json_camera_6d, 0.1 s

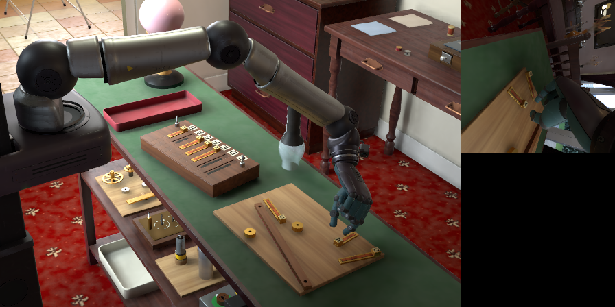R 246 161 1466, -43 89 13, 64 41 -65, 10, tips 15 29 124, 15 65 125, 6 43 74, -10 40 66, -22 39 59. Base. Camera 940, 2 -86 -51
{"arm": {"position": [0.246, 0.161, 1.466], "rotation": [0.634, 0.200, 0.747, 0.640, 0.408, -0.652], "gripper": 0.010, "thumb": [0.015, 0.029, 0.124], "index": [0.015, 0.065, 0.125], "middle": [0.006, 0.043, 0.074], "ring": [-0.010, 0.040, 0.066], "little": [-0.022, 0.039, 0.059]}, "base": [0.000, 0.000, 0.000]}

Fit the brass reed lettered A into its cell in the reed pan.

{"arm": {"position": [0.248, 0.166, 1.467], "rotation": [0.632, 0.200, 0.749, 0.644, 0.402, -0.651], "gripper": 0.011, "thumb": [0.015, 0.029, 0.124], "index": [0.015, 0.064, 0.125], "middle": [0.006, 0.043, 0.074], "ring": [-0.010, 0.040, 0.066], "little": [-0.021, 0.039, 0.059]}, "base": [0.000, 0.000, 0.000]}
